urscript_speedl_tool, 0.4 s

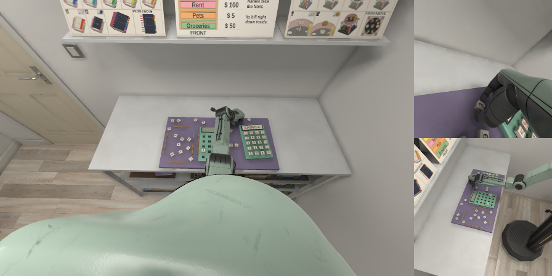R 180 875 668, 6 100 6, 74 -9 67, 14, tips 20 32 149, 21 79 150, 8 53 90, -14 48 79. Base. Camera 1754, 0 85 53, 100 0 0

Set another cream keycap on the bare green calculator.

speedl(in_tool([0.001, 0.000, -0.005, 0.00, 0.00, 0.00]), a=5)
rq_move(255)
set_thumb([0.000, 0.004, 0.001])
set_index([0.000, -0.011, 0.000])
set_middle([0.000, 0.000, 0.000])
set_ring([0.000, 0.000, 0.000])
set_base([0.000, 0.000, 0.000])
